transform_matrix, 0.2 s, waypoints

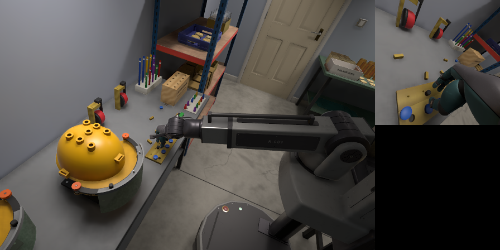R 656 33 54, 0 0 -100, 66 -75 0, 22, tips 16 29 122, 24 66 123, 6 66 123, -8 32 78, -18 32 70. Base. Camera 395 671 782, 18 -74 -65, -91 -38 18
matrix: 0.752 0.659 0.004 0.656 0.659 -0.752 0.000 0.033 0.003 0.002 -1.000 0.054; gripper: 0.022; thumb: 0.016 0.029 0.122; index: 0.024 0.066 0.123; middle: 0.006 0.066 0.123; ring: -0.008 0.032 0.078; little: -0.018 0.032 0.070
base: 0.000 0.000 0.000

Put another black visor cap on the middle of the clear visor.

matrix: 0.752 0.659 0.003 0.663 0.659 -0.752 0.000 0.033 0.003 0.002 -1.000 0.045; thumb: 0.015 0.029 0.122; index: 0.024 0.067 0.123; middle: 0.006 0.066 0.122; ring: -0.008 0.031 0.077; little: -0.018 0.033 0.070
